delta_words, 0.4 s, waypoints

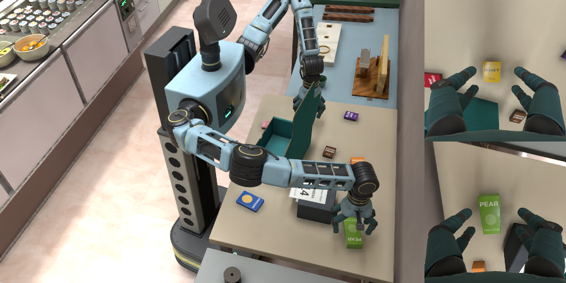R 316 1066 694, 0 100 1, -99 0 14, 75, tips 19 -46 131, 19 45 131, -19 45 131, -19 -45 131. L 280 1078 1237, 0 100 0, 99 0 -14, 62, tips 19 39 131, 19 -39 131, -19 -38 131, -19 38 131. Base. Camera 1937, -7 70 72, 100 10 0

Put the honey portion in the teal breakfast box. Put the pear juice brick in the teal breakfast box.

R right 12 down 4 away 4 tipnear 1 ccw 3 open 1t500500500i500500500m500500500r500500500 L cw 1 close 1t500500500i500500500m500500501r500502501 B500500500
